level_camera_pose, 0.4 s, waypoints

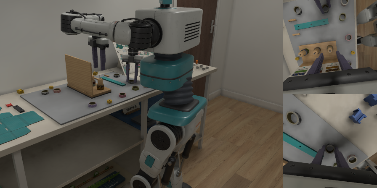R -55 532 1535, -4 98 -17, 97 0 -25, 41. L -232 394 1367, 0 100 0, 71 1 -70, 56. Base. Camera 1359, 1 38 93, 100 -2 0
R486633634496598483597500475041 L442599592500600500571501430056 B500500500

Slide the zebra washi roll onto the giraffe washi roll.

R478622626495599484597501475038 L432579591495600496561500421056
